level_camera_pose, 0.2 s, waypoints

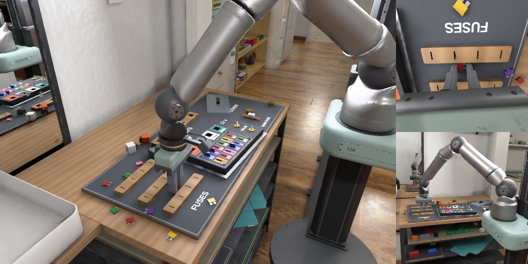R -57 498 603, 0 100 -1, -40 -1 -92, 18. Base. Camera 521, 0 49 87, 100 0 0
R486625401500600499460499408018 B500500500

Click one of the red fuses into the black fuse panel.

R489619396500600499469499405000
